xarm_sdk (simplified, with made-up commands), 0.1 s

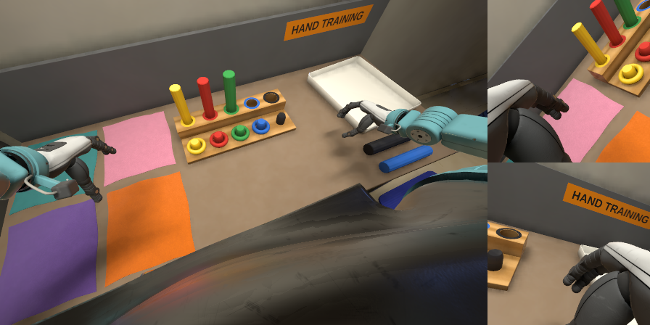R 366 -492 925, 31 32 -90, 91 -37 18, 60, tips 15 9 124, 21 84 126, 4 85 126. L 399 197 1032, 0 0 -100, -97 26 0, 96, tips 15 12 123, 21 -106 124, 4 -106 125. Base. Head -22 61. Camera 108 -25 1409, 45 -18 -87, -38 -93 0
right.set_servo_cartesian([365.6, -492.4, 925.0, 168.5, -23.9, 72.8])
right.set_gripper_position(530)
right.move_thumb(15.2, 9.5, 124.5)
right.move_index(20.9, 83.9, 125.7)
right.move_middle(4.2, 84.8, 125.7)
left.set_servo_cartesian([398.7, 197.1, 1032.1, 180.0, -0.1, -105.2])
left.set_gripper_position(850)
left.move_thumb(15.1, 11.9, 123.1)
left.move_index(21.2, -105.6, 124.2)
left.move_middle(4.1, -106.2, 125.3)
base.move(0.0, 0.0, 0.0)
head.move(-22.2, 60.9)

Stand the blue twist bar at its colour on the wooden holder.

right.set_servo_cartesian([354.8, -504.8, 923.7, 169.3, -21.5, 74.0])
right.set_gripper_position(532)
right.move_thumb(15.3, 8.8, 124.4)
right.move_index(21.4, 83.5, 125.7)
right.move_middle(4.2, 85.0, 125.7)
left.set_servo_cartesian([398.5, 197.1, 1032.3, 180.0, -0.1, -105.2])
left.move_index(21.2, -105.6, 124.3)
